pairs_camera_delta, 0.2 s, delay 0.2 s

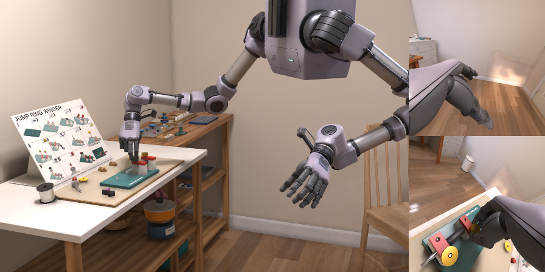R -264 79 1904, 2 97 25, -3 25 -97, 17, tips 14 30 124, 22 63 125, 5 62 125, -11 40 62, -27 38 57. L 219 147 1296, -69 72 0, -6 -6 100, 96, tips 15 12 123, 26 -105 124, 5 -106 125, -16 -106 122, -40 -102 103. Base. Camera 619, -2 -97 -24

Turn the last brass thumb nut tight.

R: position x=-1 y=+1 z=-2 rotation rx=+0.4 ry=+52.3 rz=+13.5 grip=-15 thumb thumb_x=+4 thumb_y=+23 thumb_z=-8 index index_x=-1 index_y=-14 index_z=-5 middle middle_x=+0 middle_y=-10 middle_z=-4 ring ring_x=+0 ring_y=+1 ring_z=-4 little little_x=+0 little_y=+0 little_z=-3 | L: position x=+0 y=+0 z=+0 rotation rx=+0.0 ry=+0.0 rz=+0.0
